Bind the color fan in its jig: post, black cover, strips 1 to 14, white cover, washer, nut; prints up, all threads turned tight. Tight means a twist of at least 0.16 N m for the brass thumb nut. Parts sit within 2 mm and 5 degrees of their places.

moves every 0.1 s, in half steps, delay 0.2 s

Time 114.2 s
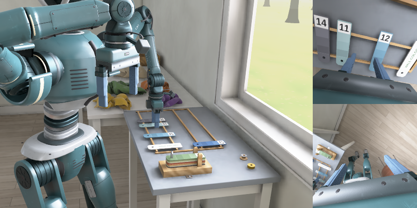C519 R474563451501600501447501415110e409523416 L497654629500600500522500402052e480528649

L490528538
L497520514
L500506504
hold
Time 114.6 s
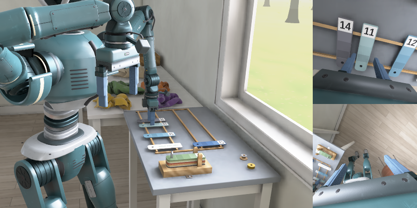C519 R474563451501600501447501415110e409523416 L493659642500600500522500402052e482530649

hold
L500510500
L502518501500500500481
L503514499
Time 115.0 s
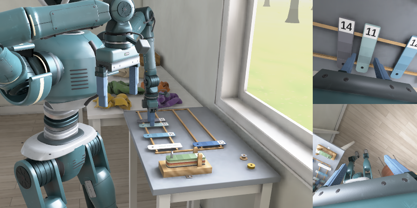C519 R474563451501600501447501415110e409523416 L493660642500600500522500402052e482531649

L500504500
hold
L500500500
hold
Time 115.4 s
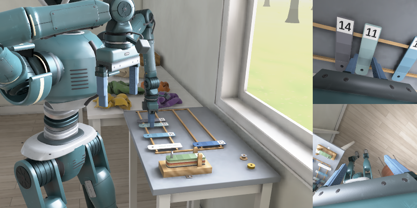C519 R474563451501600501447501415110e409523416 L493662642500600500522500402039e482533650

L500500500500500500493
L500500500500500500504
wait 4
L503482490
L507466476
L514462446
L523468414
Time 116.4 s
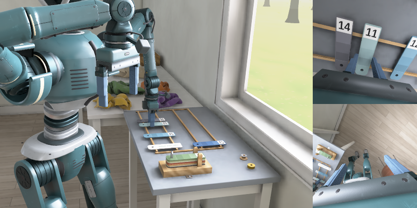C519 R474563451501600501447501415110e409523416 L494658640500600500522500402039e481530649

L530474398
L532478394
L533480392
L530480393
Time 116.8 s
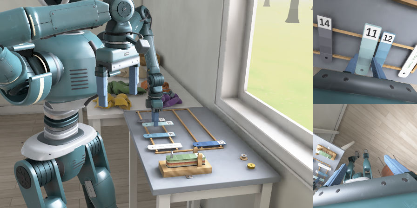C519 R474563451501600501447501415110e409523416 L500652620500600500521500402039e479532651

L530480393
L530480393
L530478393
L530478393
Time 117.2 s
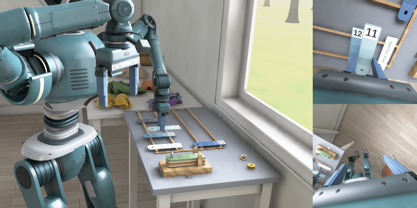C519 R474563451501600501447501415110e409523416 L507648597500600500521500402039e488544651

L530480393
L530480393
L530480393
L530480393
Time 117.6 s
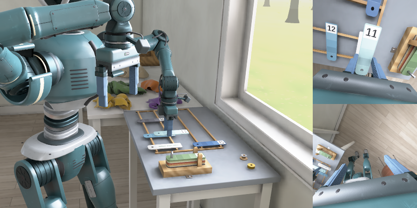C519 R474563451501600501447501415110e409523416 L513643575500600501521501402039e504561644

L530482393497500501500
L529484395
L526492405
L521502418
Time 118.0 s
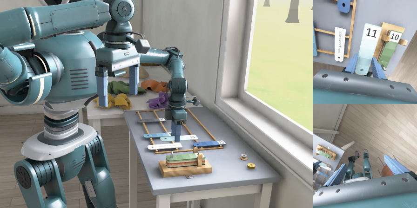C519 R474563451501600501447501415110e409523416 L520639552499600500521500402039e519576627

L517506441
L511508465
L504508484
L500508496
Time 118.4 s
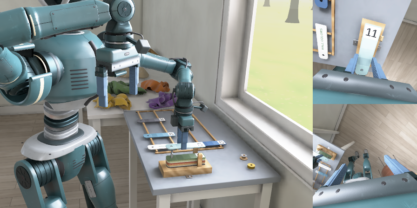C519 R474563451501600501447501415110e409523416 L524640539500600500521500402039e525583614

L500506500
hold
hold
hold
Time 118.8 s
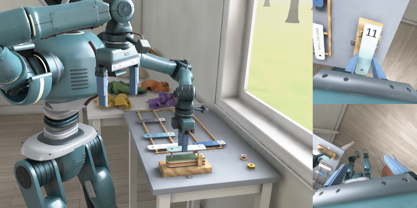C519 R474563451501600501447501415110e409523416 L524641539500600499521500402039e525584614

L500504500
L500510500
L500522500
L500528500e499504497
L500520500
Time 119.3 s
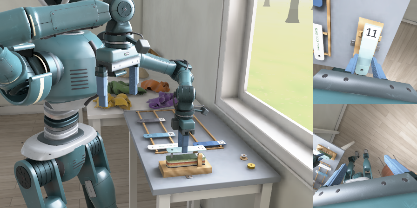C519 R474563451501600501447501415110e409523416 L524643539500600499521500402039e525584614

L500506500
hold
hold
L500514500
L500524500500500500513
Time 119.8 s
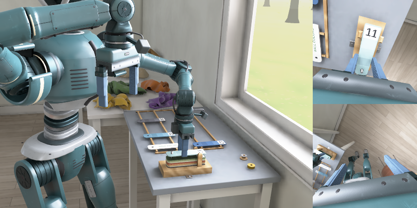C519 R474563451501600501447501415110e409523415 L524646539500600499521500402039e525585614

L500520500
hold
hold
hold
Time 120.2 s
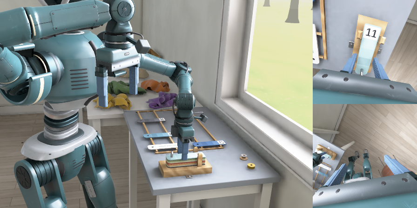C519 R474563451501600501447501415110e409523415 L524650539500600499521499402052e524586613

hold
L497482510
L493466524
L482472556
L472488590
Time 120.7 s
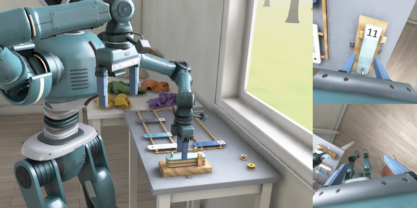C519 R474563451501600501447501415110e409523415 L523646541500600499521500402052e524584616

L465502607
L464510608
L466516609502500501500
L467520608
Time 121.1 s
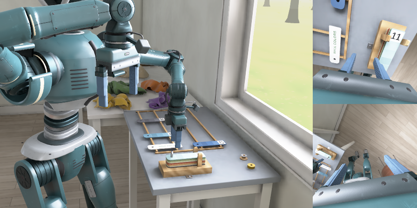C519 R474563451501600501447501415110e409523415 L516645561500600499521499402052e513573635

L467522608
L465522607
L465520607501500498500
L467520608e439422523
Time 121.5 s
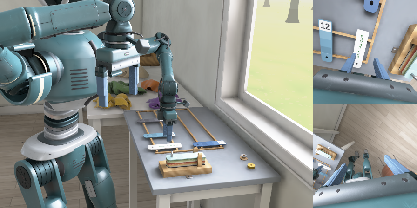C519 R474563451501600501447501415110e409523415 L509650584500600500521500402052e499555647

L468522606e446434513
L470526598
L475530573502500501500
L485532542
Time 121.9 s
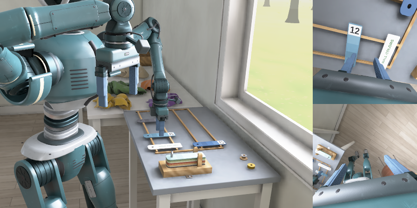C519 R474563451501600501447501415110e409523415 L502655606500600500521500402052e488541650

L495520518
hold
L500500500
hold
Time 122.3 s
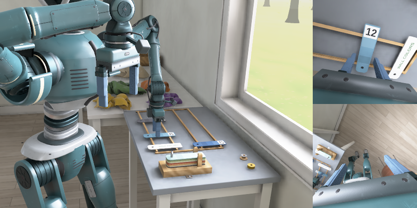C519 R474563451501600501447501415110e409523415 L500659612500600500521500402052e488541650

L500502500
L501510498
L501518498
L501514498
L500506500
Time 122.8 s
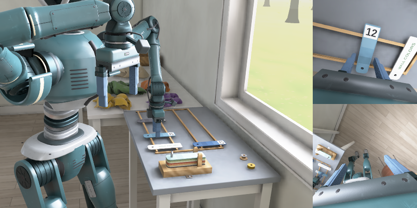C519 R474563451501600501447501415110e409523415 L500661612500600500521500402052e489543650

hold
L500500500499500502481
hold
L502500501500500500500
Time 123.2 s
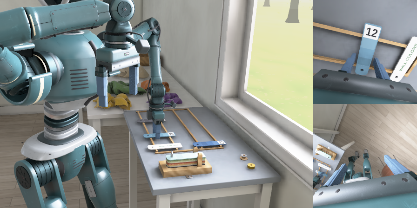C519 R474563451501600501447501415110e409523415 L500662611500600500521500402048e490543650

hold
hold
L500500500500500500493
L500500500500500500504
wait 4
L501482494
L505466482
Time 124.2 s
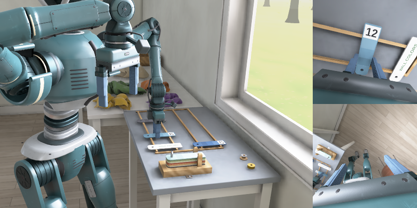C519 R474563451501600501447501415110e409523415 L500662612500600500521500402039e490543650

L515460453
L524462424
L531466405
L531470400
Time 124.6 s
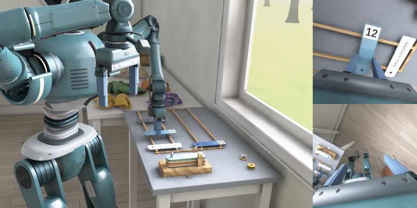C519 R474563451501600501447501415110e409523415 L502655605500600500521500402039e490543650

L531470400
L530470402
L530472402
L532472403
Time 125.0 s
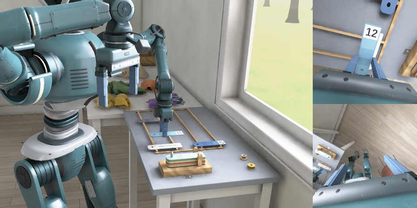C519 R474563451501600501447501415110e409523416 L509648584499600500521501402039e500557647

L532472403
L530472402
L531476400
L530482402e558548413
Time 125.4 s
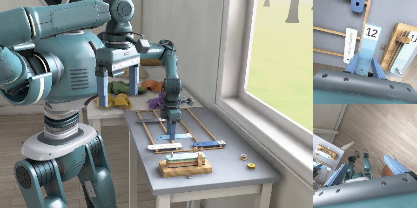C519 R474563451501600501447501415110e409523416 L516642564500600500521501402039e514573634

L526494414
L521502429
L516508452
L510508469
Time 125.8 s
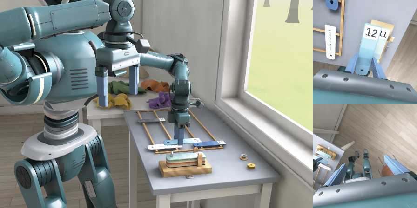C519 R474563451501600501447501415110e409523415 L522639544499600501521501402039e524582617

L505508487
L502508497
L499506502
hold
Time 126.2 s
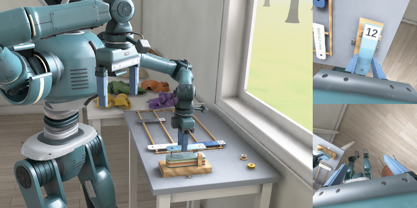C519 R474563451501600501447501415110e409523415 L524641539500600500521501402039e525584613

hold
hold
L501504498
L501508498
L500520500
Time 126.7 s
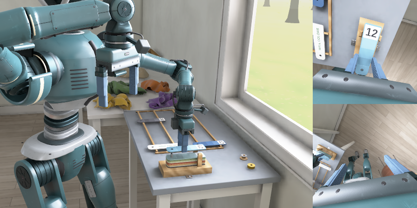C519 R474563451501600501447501415110e409523415 L524641539500600500521500402039e525584613

L500528500
L500520500
L500506500
L500500500
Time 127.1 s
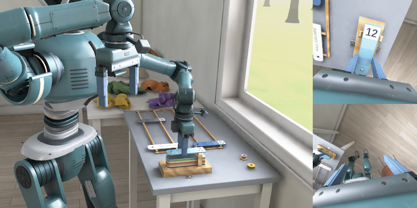C519 R474563451501600501447501415110e409523415 L524646539500600501521501402039e524586613

hold
L500502500
L500510500
L500518500500502500513
L500516500
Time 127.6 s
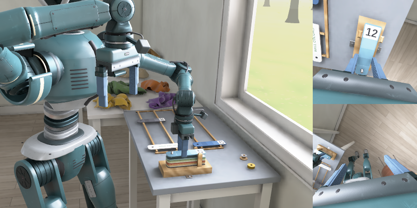C519 R474563451501600501447501415110e409523415 L524647539500600500521500402039e524586613

L500506500500500500500
hold
L500500500
hold
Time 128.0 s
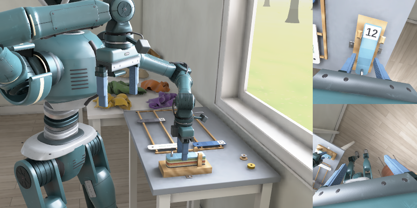C519 R474563451501600501447501415110e409523415 L524649539500600500520500402052e524587613

hold
L503482504
L507464513
L522458538
L538464563
L549470580
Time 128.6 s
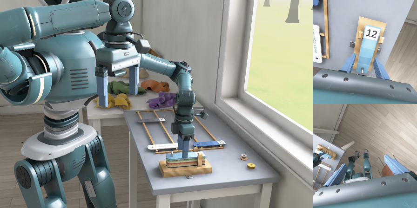C519 R474563451501600501447501415110e409523415 L525644541500600500520500402052e524583617

L551478584
L553496585
L553514585
L549530585500498500500
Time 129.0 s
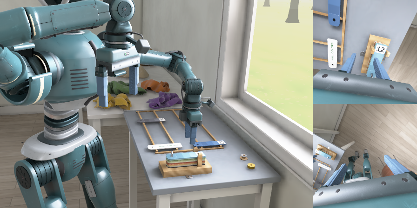C519 R474563451501600501447501415110e409523415 L535639557500600500520500402052e517573631

L548538582
L547544579
L546546577
L546548574
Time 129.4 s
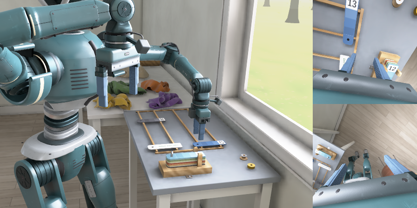C519 R474563451501600501447501415110e409523415 L545645575499600500521500402052e510568638

L541548569
L528544548
L514536524
L505522507
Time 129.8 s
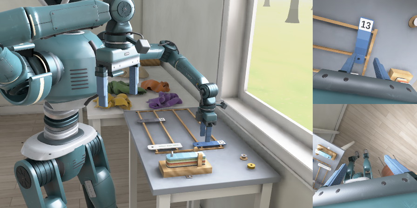C519 R474563451501600501447501415110e409523415 L554655590499600500521500402052e509568640

hold
L500500500
hold
L500502500
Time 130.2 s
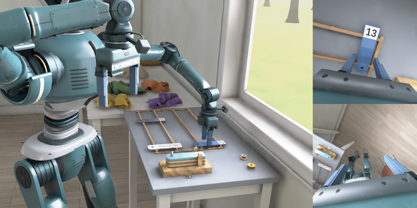C519 R474563451501600501447501415110e409523415 L555659592500600500521500402052e509569639

L500510500
L500516500
L500512500
hold
hold
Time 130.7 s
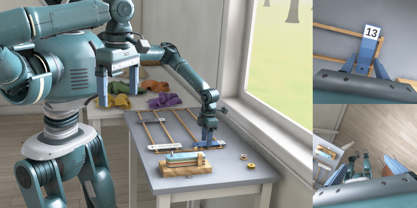C519 R474563451501600501447501415110e409523415 L555661592500600500521500402052e510570639

L498500499500500500481
hold
L500502500
hold
hold
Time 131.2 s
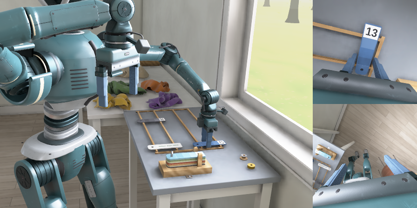C519 R474563451501600501447501415110e409523415 L555662592500600500521500402040e510570638

hold
L500502500500500500493
L500502500500500500504
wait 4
L497484496
L492464486
L478450462
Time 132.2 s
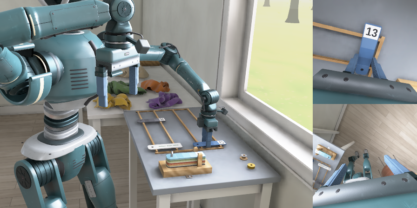C519 R474563451501600501447501415110e409523415 L555661592499600500521500402039e509570639

L464448438
L455450424
L453452421
L451454420e522510478
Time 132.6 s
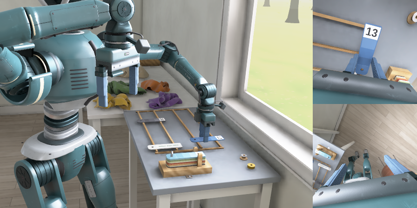C519 R474563451501600501447501415110e409523415 L548650580500600500521500402039e510568639

L450456417e527514472
L449460416e532520463
L447468415
L448484413
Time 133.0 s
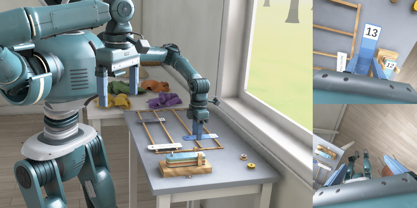C519 R474563451501600501447501415110e409523416 L538641563500600500521500402039e515572633

L448498413
L454506423
L462508437
L473508457
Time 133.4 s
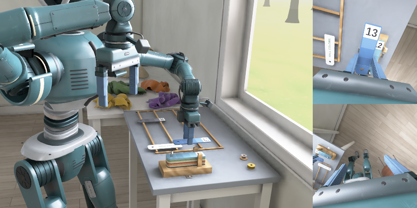C519 R474563451501600501447501415110e409523416 L527639545500600500521500402039e523580620

L484508475
L492508489
L497508496
L500506500
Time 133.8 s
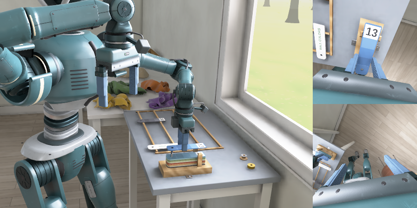C519 R474563451501600501447501415110e409523416 L524641539500600500521500402039e525583614

hold
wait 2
L500502500
L501508498500502500500
L500520500
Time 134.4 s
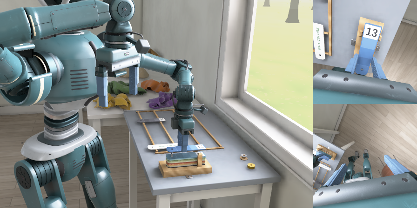C519 R474563451501600501447501415110e409523416 L524641539500600500521500402039e525584614

L500528500
L500520500
hold
hold
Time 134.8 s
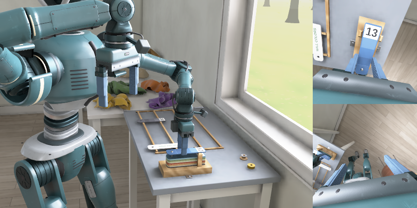C519 R474563451501600501447501415110e409523416 L524646539500600500520500402039e525585613

L500508500
L502516501500500500513
hold
L500504500
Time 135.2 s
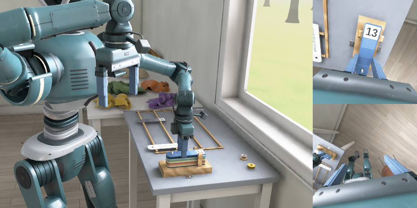C519 R474563451501600501447501415110e409523416 L524647539500600500520500402039e524586613

hold
hold
hold
L497484510
L493468524
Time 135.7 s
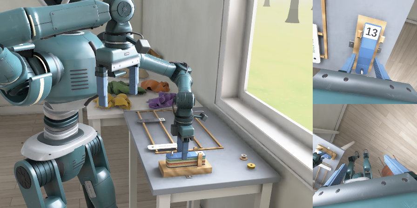C519 R474563451501600501447501415110e409523416 L524648539500600500520500402052e524586613

L485472556
L476486587
L471498605
L471504608500500500500
